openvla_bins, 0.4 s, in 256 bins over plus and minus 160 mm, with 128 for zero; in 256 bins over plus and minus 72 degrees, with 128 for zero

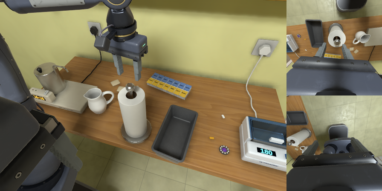R -106 119 156, 4 68 73, -36 69 -62, 110. L -43 -67 501, 5 68 73, -87 -32 36, 52. Camera 675, -5 -68 -73

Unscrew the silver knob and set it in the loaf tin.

128 128 128 128 128 128 255 126 135 158 131 170 173 121
